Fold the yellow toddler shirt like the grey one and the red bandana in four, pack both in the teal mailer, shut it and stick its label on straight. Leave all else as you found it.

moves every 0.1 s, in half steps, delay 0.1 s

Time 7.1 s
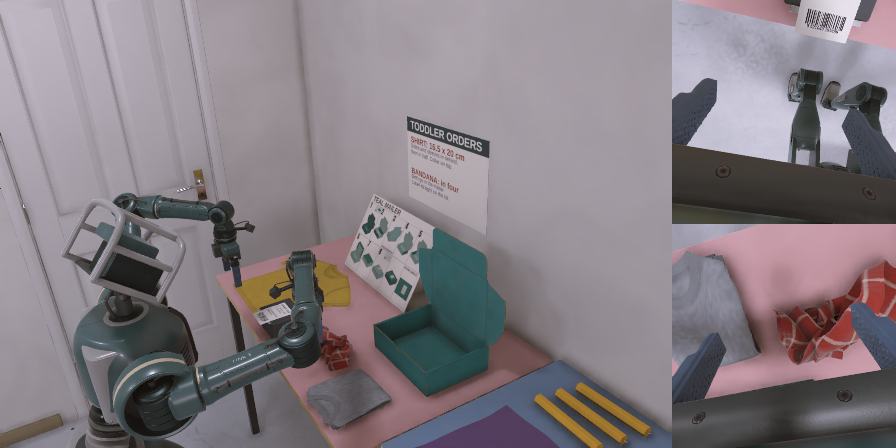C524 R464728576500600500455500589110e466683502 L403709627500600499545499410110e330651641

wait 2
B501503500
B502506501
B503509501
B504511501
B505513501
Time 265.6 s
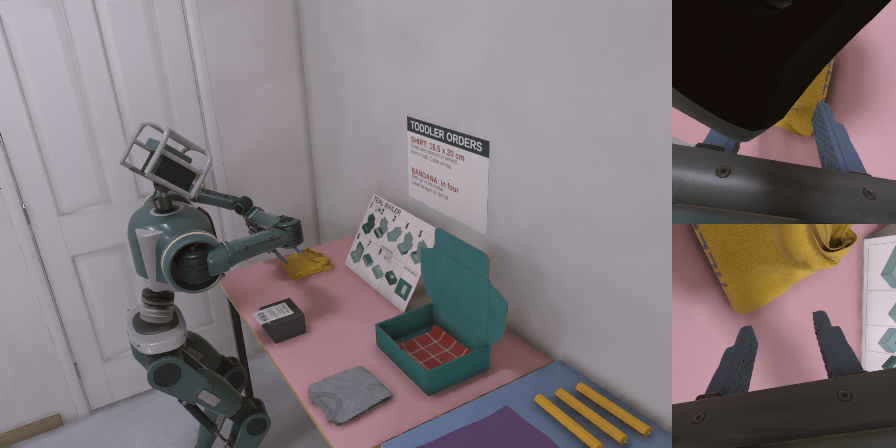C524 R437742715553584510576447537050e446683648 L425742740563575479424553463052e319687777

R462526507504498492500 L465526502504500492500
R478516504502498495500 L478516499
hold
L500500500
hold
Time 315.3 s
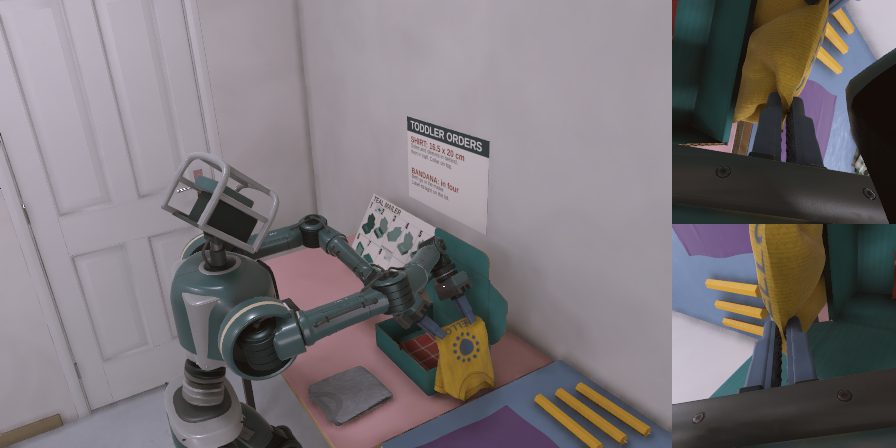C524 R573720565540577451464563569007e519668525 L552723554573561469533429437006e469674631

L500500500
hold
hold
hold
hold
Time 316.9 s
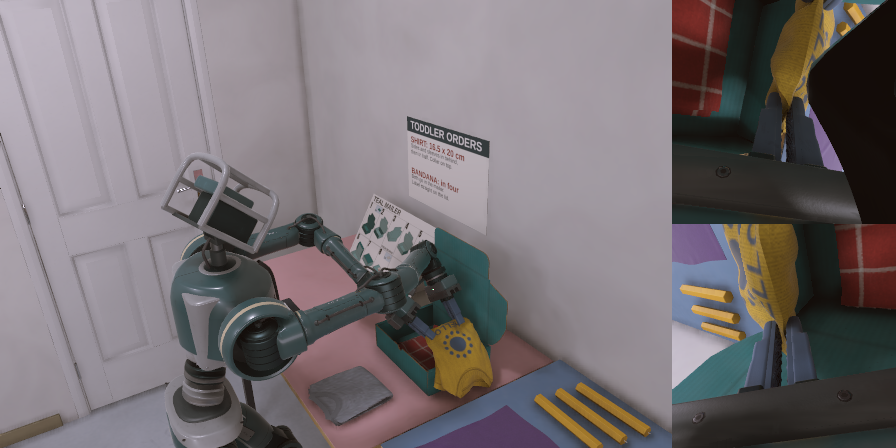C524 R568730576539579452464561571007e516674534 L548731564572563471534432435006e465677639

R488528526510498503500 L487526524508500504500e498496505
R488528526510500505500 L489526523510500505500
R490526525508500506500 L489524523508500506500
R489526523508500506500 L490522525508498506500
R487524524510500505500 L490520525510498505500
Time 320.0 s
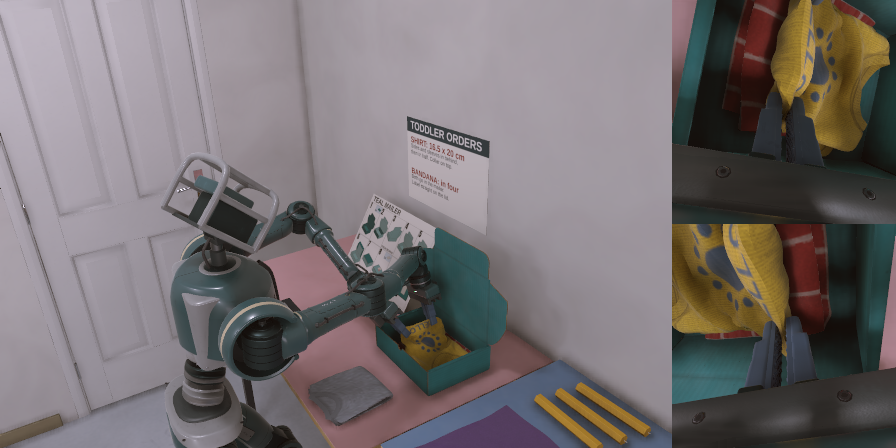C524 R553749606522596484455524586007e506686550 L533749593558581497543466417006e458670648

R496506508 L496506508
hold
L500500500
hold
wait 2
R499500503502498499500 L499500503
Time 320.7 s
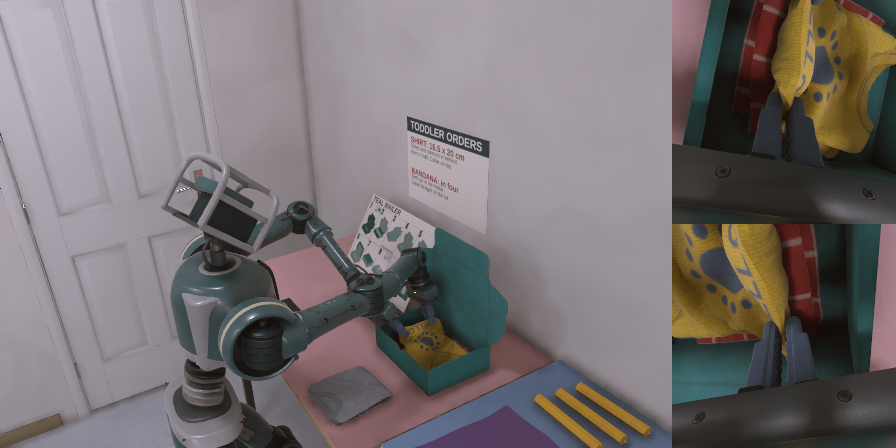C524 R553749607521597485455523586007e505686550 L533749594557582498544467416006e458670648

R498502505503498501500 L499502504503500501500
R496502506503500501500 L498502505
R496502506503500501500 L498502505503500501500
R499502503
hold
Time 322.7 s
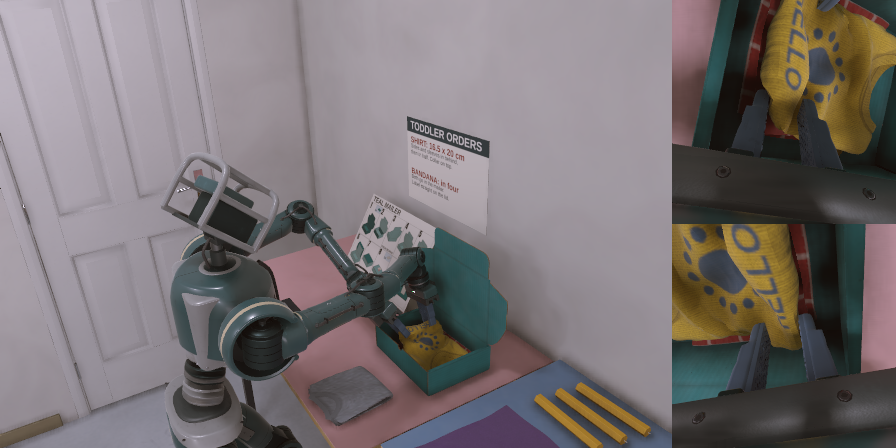C524 R552749608520597487455521587027e505686550 L532749596557582499544469416026e458670649

R494478508 L491478505
R496474506500500500503 L489474504501500502503
R498470505 L490468501
R497466503 L490464497
R496460499503498501500 L490460495503500501500e493466498
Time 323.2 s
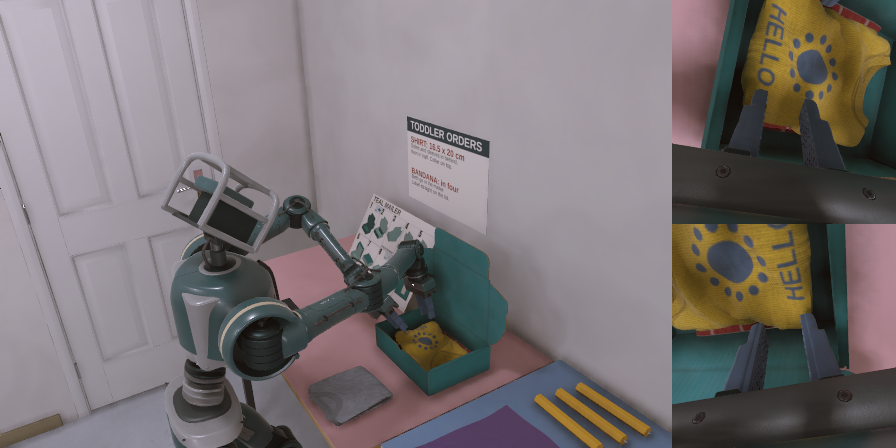C524 R551742610520597487455521587030e504682551 L530742597556583499544469416029e455665651

R495456493 L490456491
R498450488503500503500 L492452484503500501500
R497450484503500503503 L491450482504500501503
R495448480503500501500 L490448478505500502500
R495448479503500501500 L491448475
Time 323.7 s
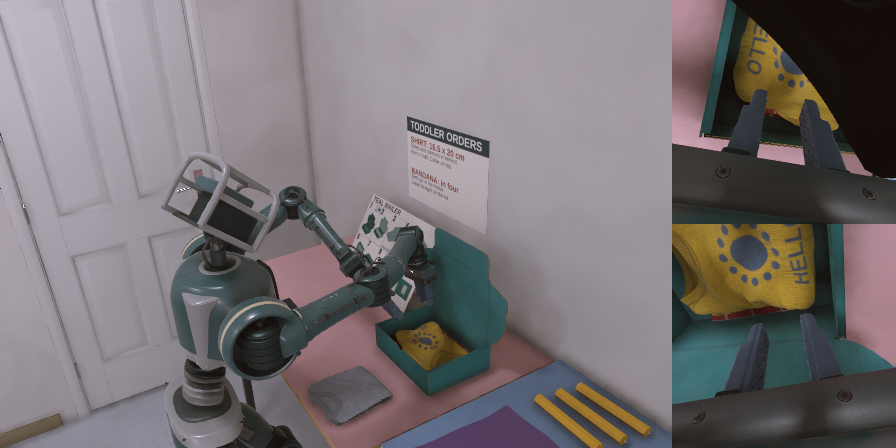C524 R550729608519598490454518587033e511674543 L527729593556583502544472415032e454656649

R496450478503500503500 L494450477503500501500e500466481
R498458482 L495458479503500501500e500468481
R498474488 L497474486
hold
R500502500500500500500
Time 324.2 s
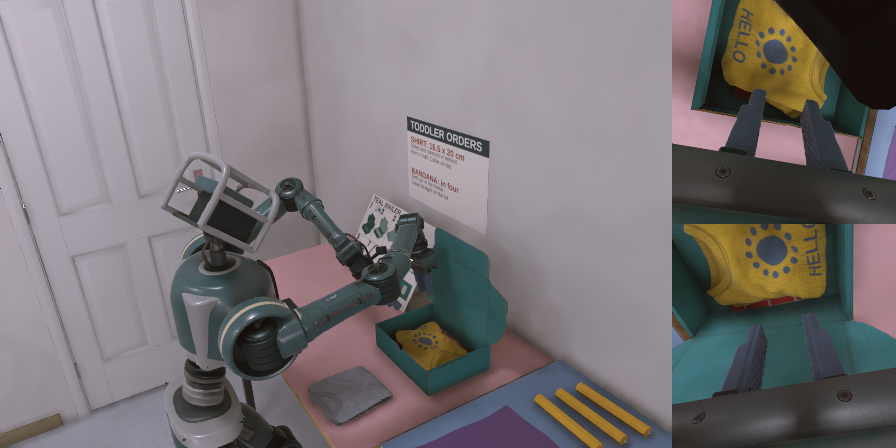C524 R549719603518598492454516587033e514669537 L526719588555584504545475414032e454650645

R500502500
hold
R502500499 L498500501
R506500492502504499500 L493500505503502501500
R510500480506506500503 L488498508507504502503
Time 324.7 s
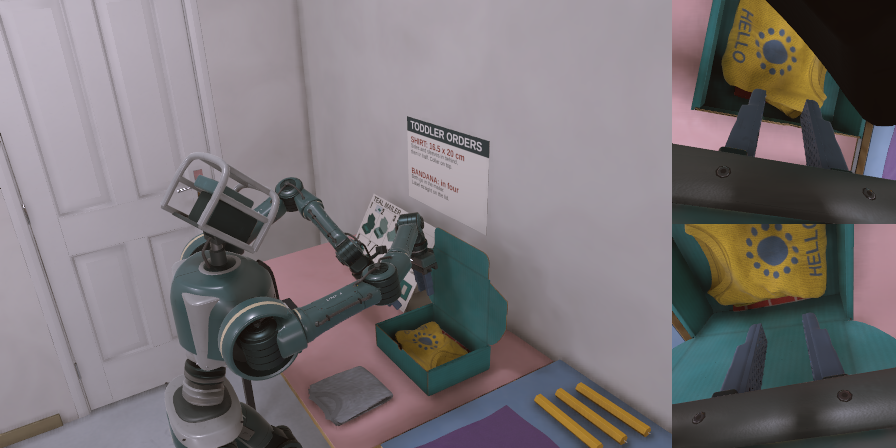C524 R549719603518598492454516588033e515669536 L525719588554584504544475414032e454650646

R512498474508508499500 L487498511510504503500
R512498473506508500500 L486498509510504503500
R512496473506508500500 L485496512510506503500
R512496473508508499500 L485496512510506503500
R513496472508508499500 L487496511511506502500
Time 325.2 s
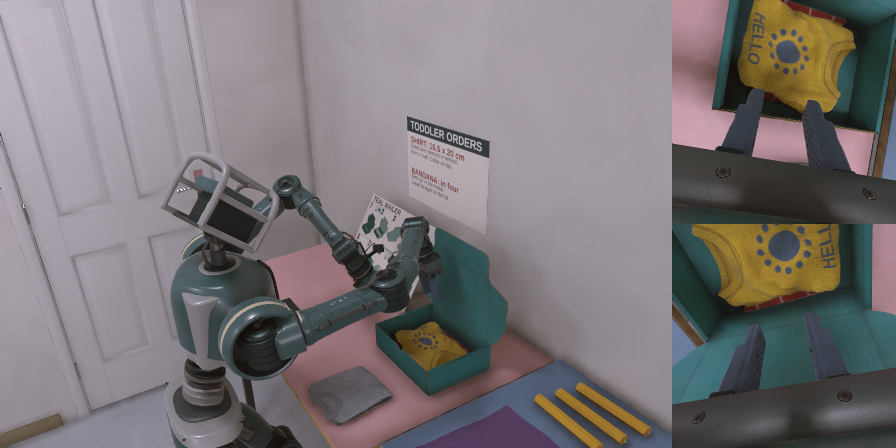C524 R552718596518598496461511591036e519669527 L522718591553585508541483411035e452648646

R513498472508510499503 L488494513511506502500
R513498470508510499500 L488492513511504502500
R513496470508508499504 L489492512511504502500
R515496469508510499500 L489492510511506502500
R515496469508510499500 L489492510512506504503
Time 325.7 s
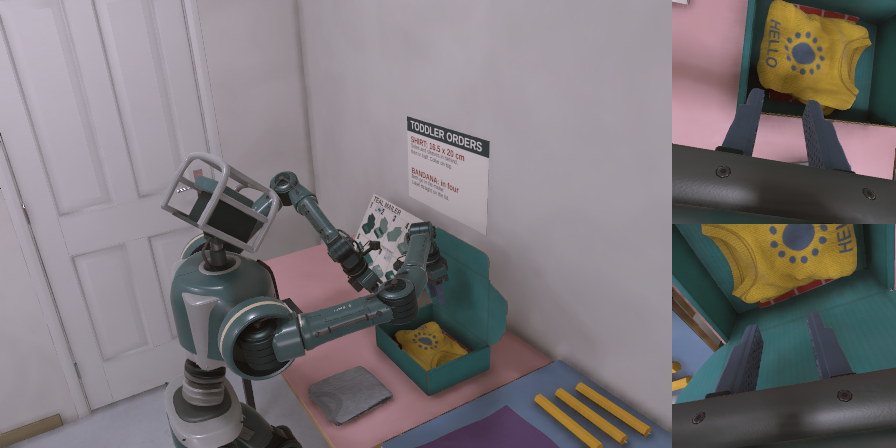C524 R556717589519598503468503595040e522669516 L519717594552584514537493407035e451645646

R513496470508510499500 L491490510512506504500
R513496470509510501503 L493490509512508504500
R513496470509510501500 L494490508512508504500e495482491
R513496470510512499500 L494488508512506504500
R513494470510512499500 L497488503513506502500
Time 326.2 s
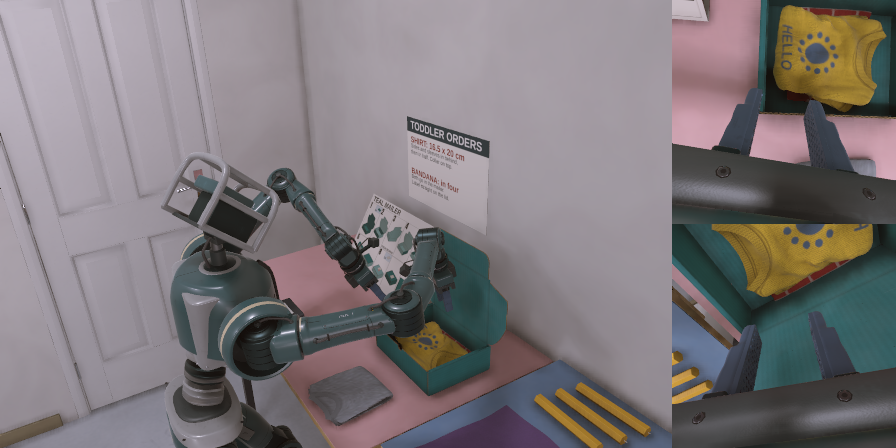C524 R560716579520597510479494598043e524670502 L516714597550584521530506405038e449640644

R513494470511512500503 L498486501513508502503
R512494473513514502500 L500486500514510504500
R512494473517518505500 L503484501514514504504
R512492473519520506500 L504482501514516504500
R511492471522522507505 L506478500512516504503
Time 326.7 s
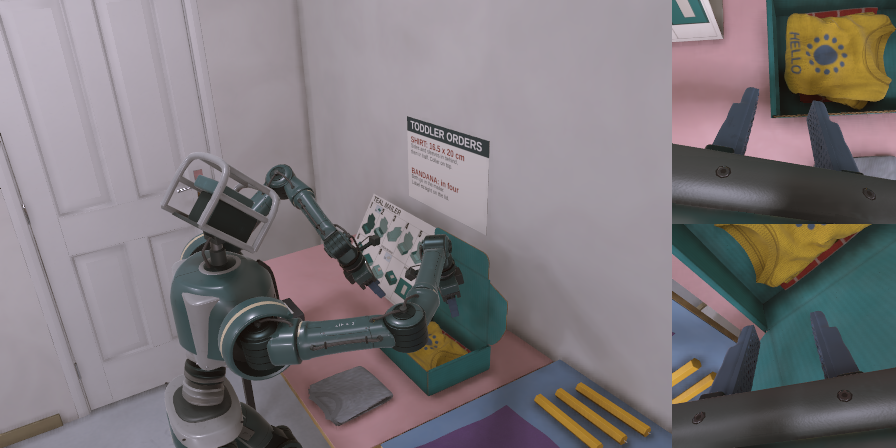C524 R563714571521596519494481598046e524672490 L516710598550582527520520404044e449637642

R509492471522522507500 L508474499511518502500
R509492471522522507500 L508472499513518502503
R510490473522522507500 L511472500514518504500
R510490473522522507504 L515470499514518504503
R508490476522522507500 L516468498514516504500
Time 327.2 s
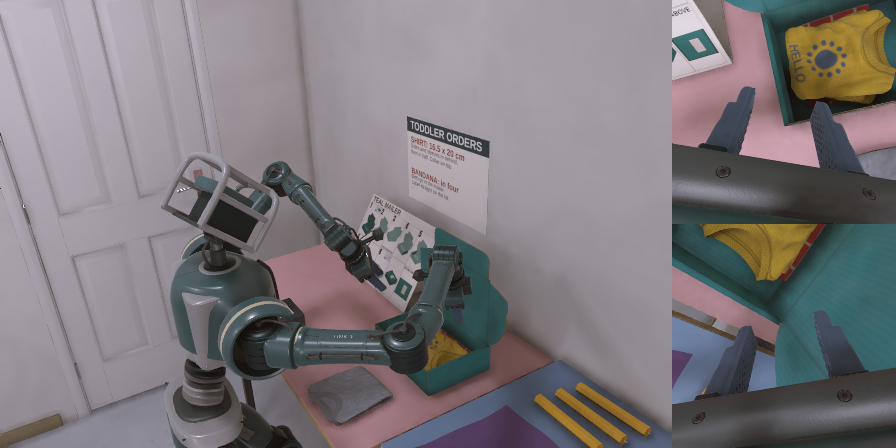C524 R566712564520592533514464592051e522675480 L518703598552581528505531405050e448635641

R510490473522522507503 L516466498514516504500e495484487
R510490473522522509500 L519464500513518502500e493484487
R508490474522522509500 L520466502513518502505
R507488478522522507500 L519466500514518504500
R507488478522522507504 L521466499514518504503
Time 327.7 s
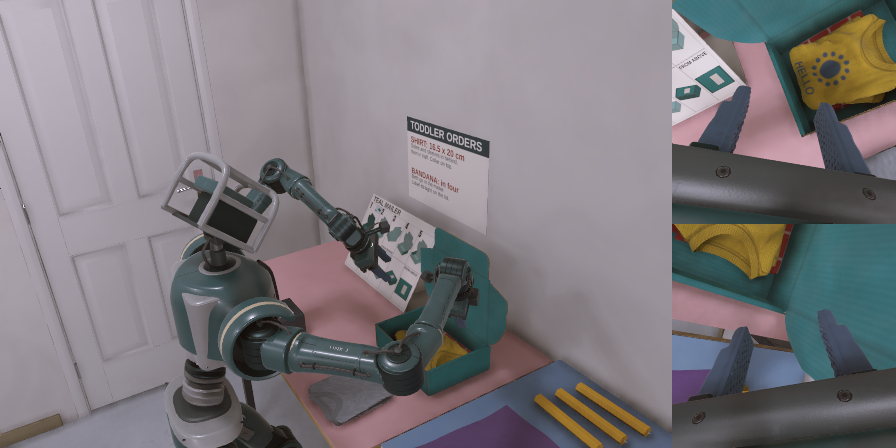C524 R568709557523584549538446575058e517678466 L524693597555578530486544411058e446631637

R507492478522522507500 L522468501514518504500
R509490478522522507500 L522470501514518504503
R508490480522522507500 L522472501513516502500
R508492480522522507505 L522474501513516502500
R508492480522522507500 L522476501513516502500
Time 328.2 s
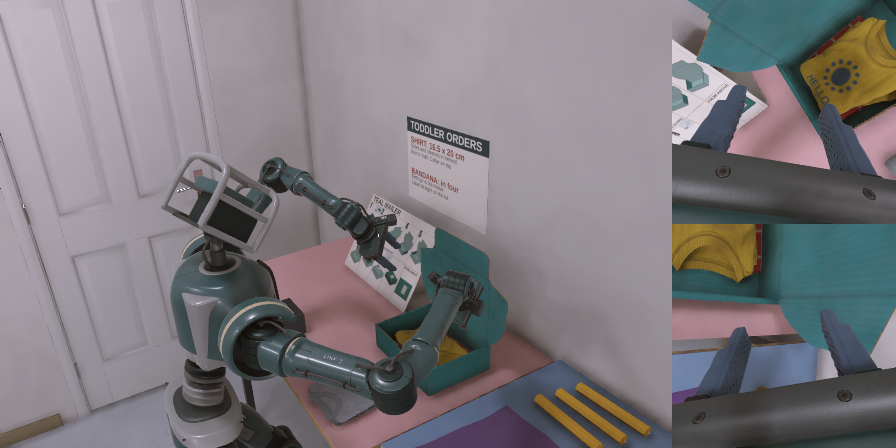C524 R570706551529575560556436553066e512681457 L529685597557576531471554421064e447630635

R509492482520520510500 L522478501513516502504
R509492484519518519500 L522482501512516504500
R509494484518514526500 L524484502512514504500
R509494484516512528500 L525484504510512503500
R508494487516512526504 L525484504510510503504e505498485
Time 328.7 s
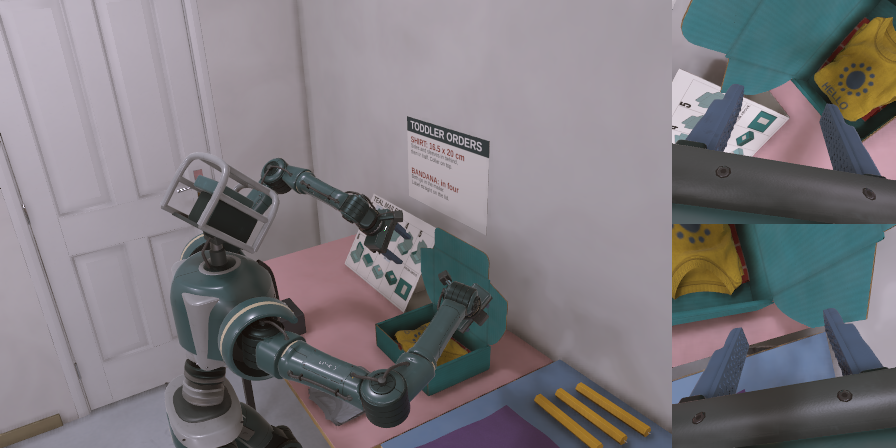C524 R572704547529569567572438532067e510682453 L535680598559574531459561432068e448631633

R508494487516512526500 L525484504510512503500
R508494487516512526504 L527484503511512502500
R509494488516512526500 L527488505511510502500
R509496490515512524500 L527488505510510503503
R509494490513512525500 L527488505510510503500
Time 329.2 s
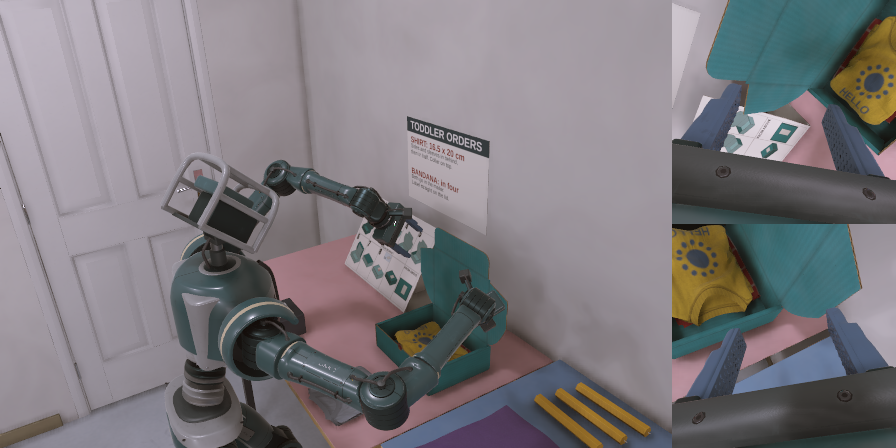C524 R575703543520564575590457513071e509683453 L543675599560573532450566445075e451632629

R509494490513512525503 L527488505510510503500
R509496490514510523500 L529490505510510503500
R509498490514510521500 L527490505508510504503
R508496493512510521500 L527490503507510502500
R507494495512510521500 L525490506509510501500
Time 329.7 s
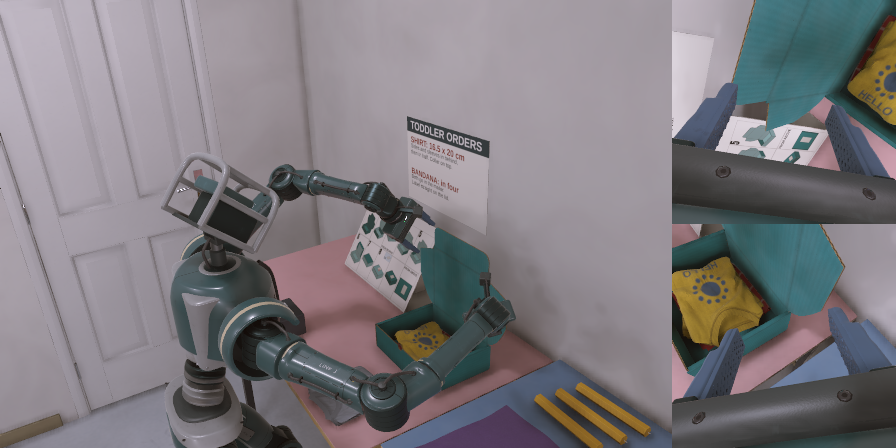C524 R577702540515558580597475500074e510684453 L550672600561572533443568454078e455634626

R507496495512510521500 L525492506509508501500
R508498493511510519503 L527494503507508502500
R506498494510508518500 L525494504507508502500
R507498495510508516500 L523494505507508502503e509504484
R504498499506504511500
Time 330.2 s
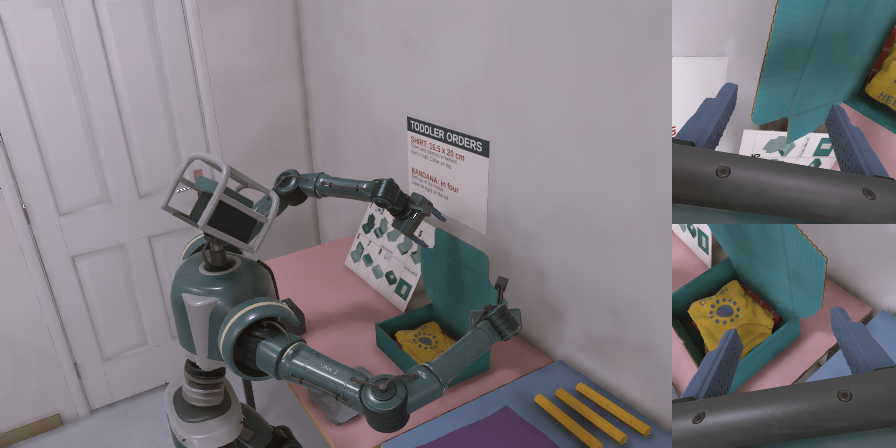C524 R579700539512551585599497488077e510685454 L557670602562571533438570465078e458637622

R502498499503502503500
hold
hold
hold
hold
L510510505
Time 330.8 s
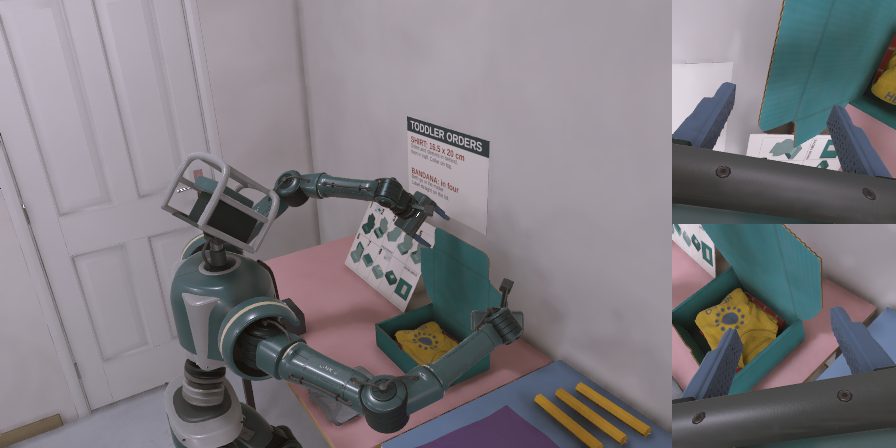C524 R580700538512550586599500487077e510685453 L558670602563571533437571467081e458637622

L520520510500500500497
L526526512
L526526512500500500496
L524526513
L521524512
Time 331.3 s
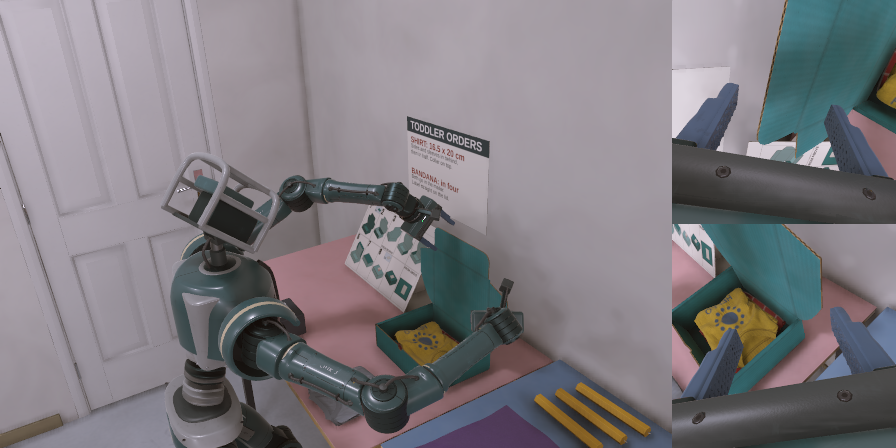C524 R580700538512550586599500487077e510685453 L564676604562571533437570467076e462642620

L520524510
L520522510502500499497
L519520510
L516518509
L513516506
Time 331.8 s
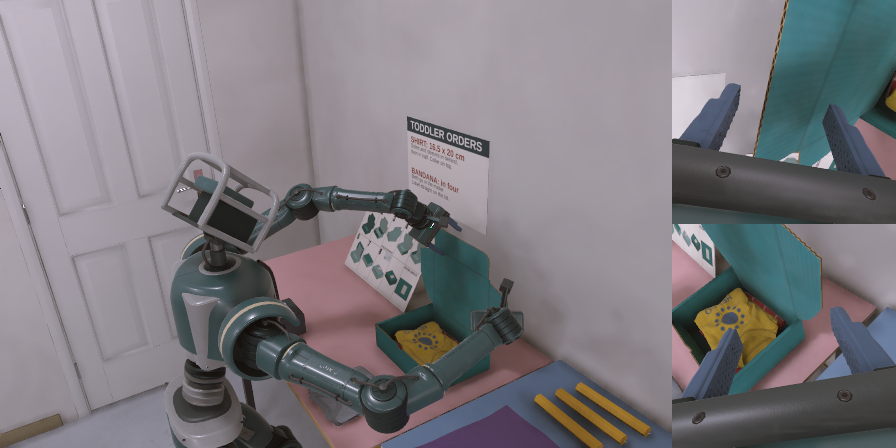C524 R580700538512550586599500487077e510685453 L569682607562571533437571467073e466648619

L508512506500500500494
L505508502
L503502501500500500492
L497500499501500497500
L495500498501500497492
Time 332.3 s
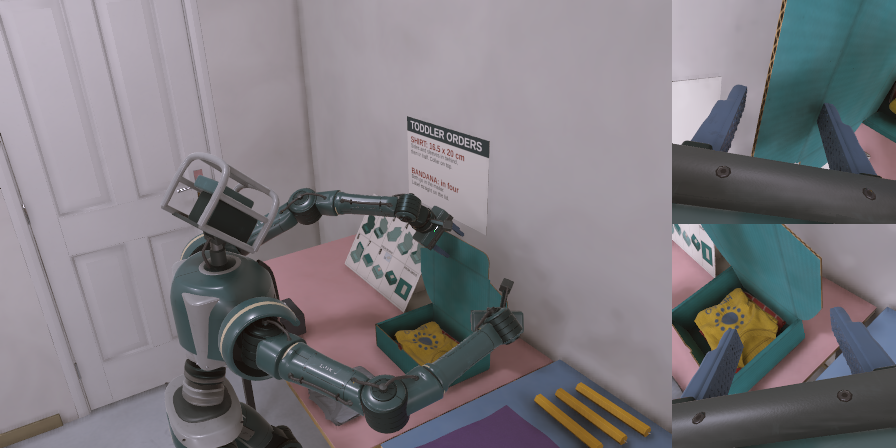C524 R580700538512550586599500487077e510685453 L571684608563571533437571467059e466649618

L495498498501500497500
L492500496501500497491
L492500496
L492500496501500497497e493486505
L492500494502500495500
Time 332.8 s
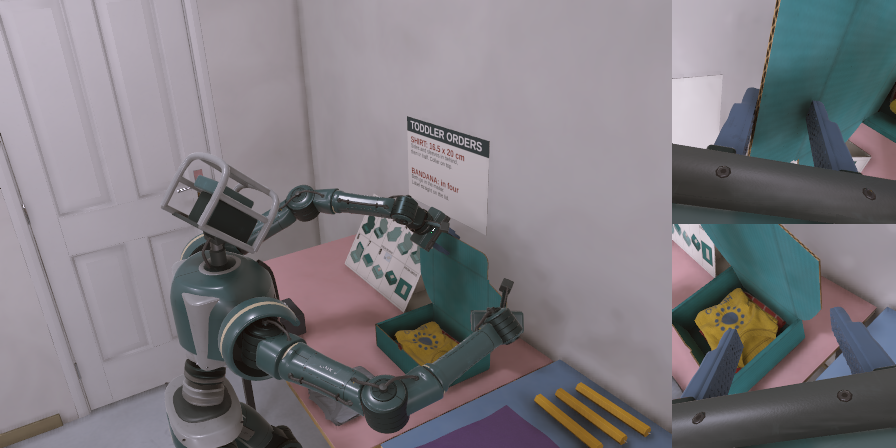C524 R580700538512550586599500487077e510685453 L569684607564569534439573468040e465646620

L490502495504500492496
L490504495504500492500
L490506495504500492497
L489508493506500492500
L489510493506500492496
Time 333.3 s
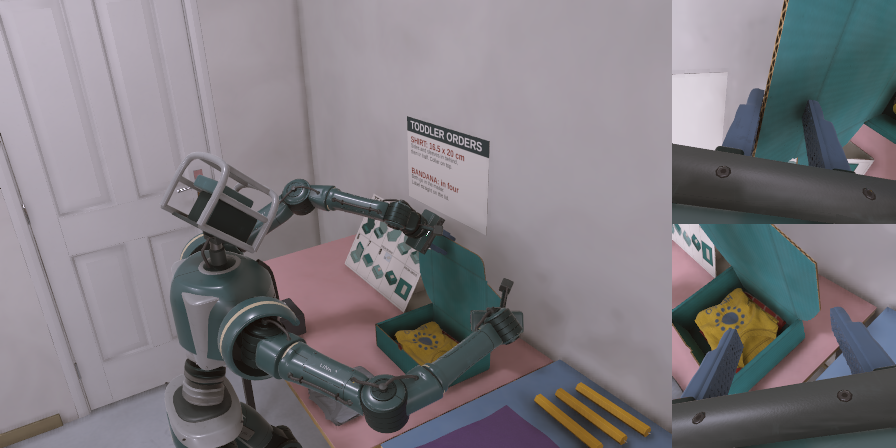C524 R580700538512550586599500487077e510685453 L566683606569563536444578471035e463643622

L489512493504500492500
L490516495504500494496
L492516496504500494500
L494518496504500492495
L495520498504500492500
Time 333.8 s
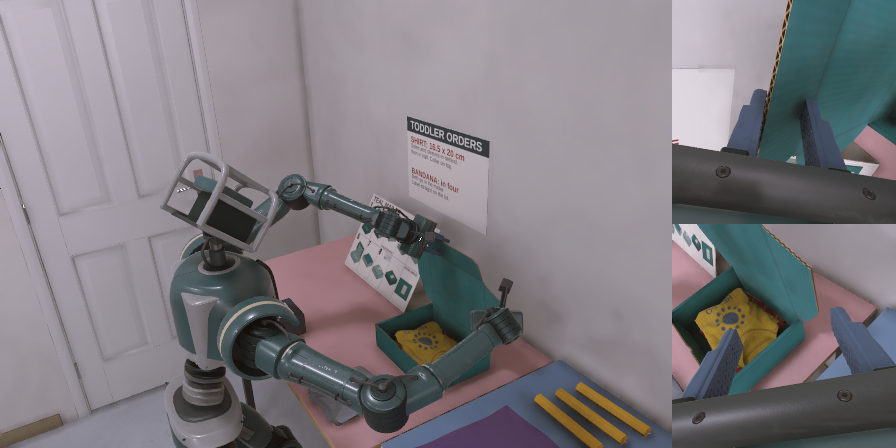C524 R580700538512550586599500487077e510685453 L563683604574555539451583475031e460640624

L495520498504500492496e496494495
L495520498504500494500
L497518497506500492496
L497516499506500492500
L497516497504500492497
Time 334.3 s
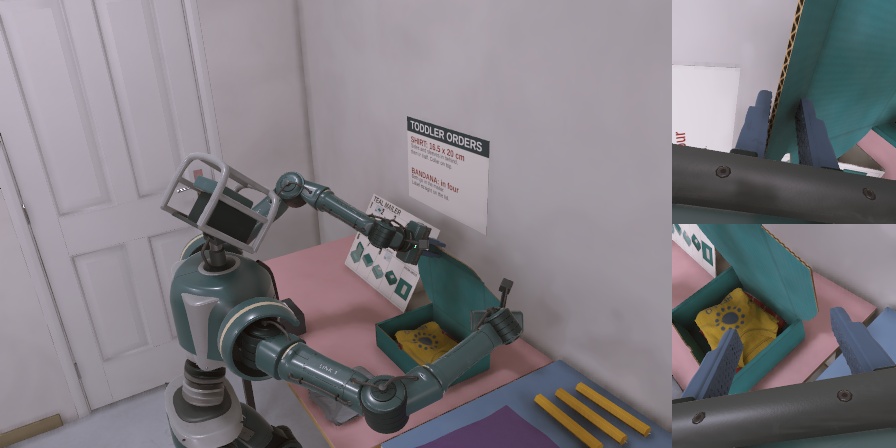C524 R580700538512550586599500487077e510685453 L561685603579546541459589479022e459638623

L497514497504500492500
R501502502 L497512499504500492497
L497514499504500492500
L497512499504500492497
L497512499504500492500
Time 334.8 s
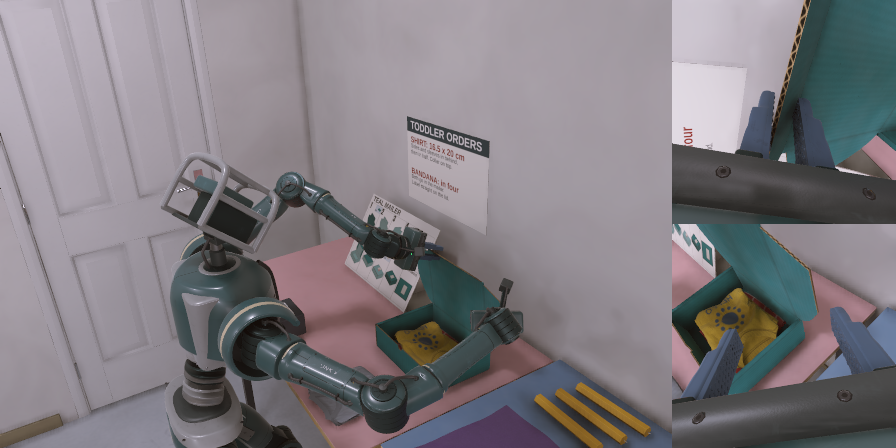C524 R580700539512550586599500487077e510685453 L559687602582538542466593483017e459638623

L498512501504498492497
L500512500504498494500
L500510500504500494500
hold
hold
